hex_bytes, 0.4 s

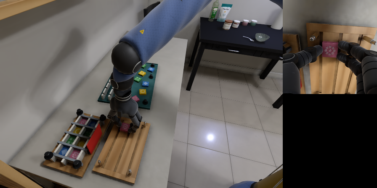R -56 579 389, -1 100 0, 97 1 -26, 33, tips 0 -28 176, 15 28 177, -15 28 177. Base. Camera 623, 2 70 71, 100 -3 0

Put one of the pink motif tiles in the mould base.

7F77FD80A7F681E800E0E800800800800800800800800800800800800
